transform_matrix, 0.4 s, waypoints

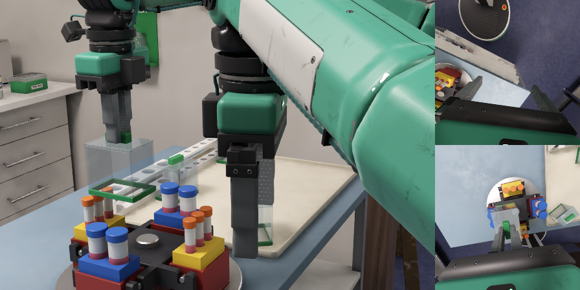R 621 39 1125, -1 0 -100, -32 -95 1, 13. L 379 329 1133, 0 0 -100, 0 100 0, 110. Base. Camera 306 843 1354, 20 -94 -28, -98 -20 -2
right matrix: 0.949 -0.317 -0.005 0.621 -0.317 -0.949 -0.004 0.039 -0.004 0.005 -1.000 1.125; gripper: 0.013
left matrix: -1.000 0.000 -0.002 0.379 0.000 1.000 0.001 0.329 0.002 0.001 -1.000 1.133; gripper: 0.110
base: 0.000 0.000 0.000

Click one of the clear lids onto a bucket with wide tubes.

right matrix: 0.951 -0.308 -0.006 0.624 -0.308 -0.951 -0.005 0.100 -0.004 0.007 -1.000 1.107; gripper: 0.000
